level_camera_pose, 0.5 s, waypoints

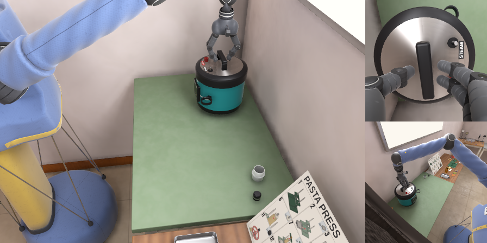R 161 648 1192, -3 100 0, -100 -3 2, 40, tips 0 -32 176, 15 30 178, -15 31 178. Base. Camera 916, -2 66 75, 100 3 0
R540662548497600500400497502040t500500500i500500500m500500500 B500500500

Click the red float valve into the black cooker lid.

R541653549498600500400498506031t500504500i500496500m500495500
